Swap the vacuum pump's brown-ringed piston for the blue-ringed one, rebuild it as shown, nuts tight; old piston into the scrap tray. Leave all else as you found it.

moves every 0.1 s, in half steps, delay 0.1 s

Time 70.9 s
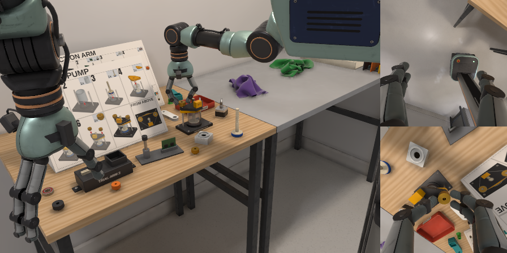C527 R487619537500600500402500518025t500479645i512521646m488521647e553559492 L449583354500600500545500589126t500575645i512426647m488426647e468459312

R502498498500614500500
R500498498502614500500
R500498498502614500500
R500498498500614502500
R502498498500616502500
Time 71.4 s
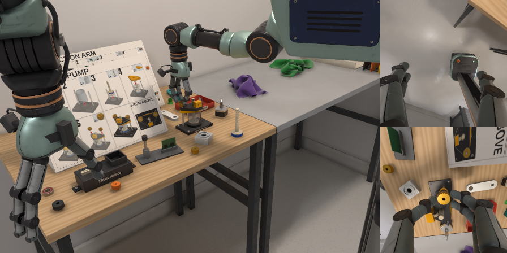C527 R487619537500600500464500593025t500479645i512521646m488521647e552559492 L449583354500600500545500589126t500575645i512426647m488426647e468459312

R502498500500614500500
R500498500500614500500
R500498500500610500500
R502500500500612500500
R502500500500616500500
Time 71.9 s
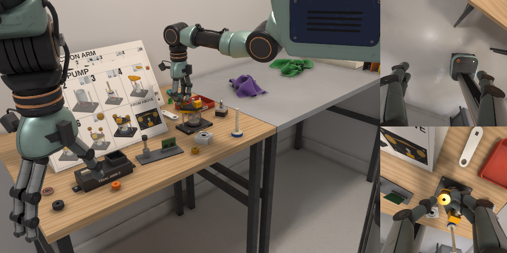C527 R486619537500600500560500580025t500479645i512521646m488521647e552559492 L449583354500600500545500589126t500575645i512426647m488426647e468459312

R502500500502614500500
R502500502502612500500
R502500500500616500500
R502500500500606502500
R502500500500568500500
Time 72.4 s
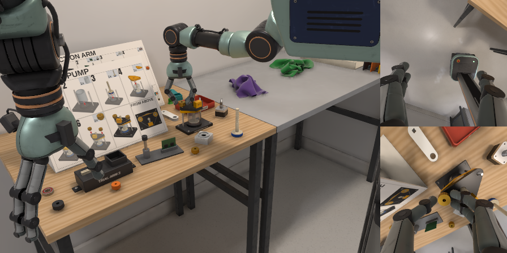C527 R486619537500600500599500489025t500479645i512521646m488521647e552558492 L449583354500600500545500589126t500575645i512426647m488426647e468459312

hold
R502498500500504500500
hold
Rt500504500i500497500m500496500
Rt500505500i500496500m500495500
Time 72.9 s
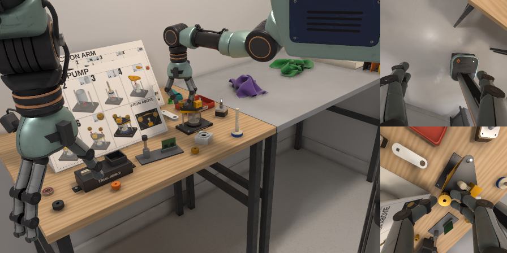C527 R486620538500600500595500470024t500479645i512520646m488520647e552558492 L449583354500600500545500589126t500575645i512426647m488426647e468459312

R502498498500498500500i500496500m500495500
R502498498500486500500t500499500i500496500m500500499
R502498498500472500500t500504499i500499500m500497499
R502498498500450502500t500508497i500496499m500494498
R500498498500428502500t500509497
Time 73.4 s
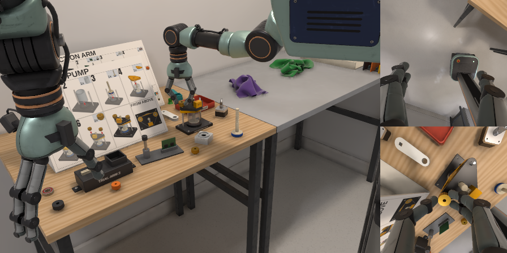C527 R486620537500600500599500489018t500482646i512517647m488518646e552558492 L449583354500600500545500589126t500575645i512426647m488426647e468459312

R502498498500406500500i500496498
R502498498502394500500i500495498m500494498
R504498499502388500500
R504498499500388500500t500509497i500494498m500493498
R504498501500386500500t500508498i500495499m500494499
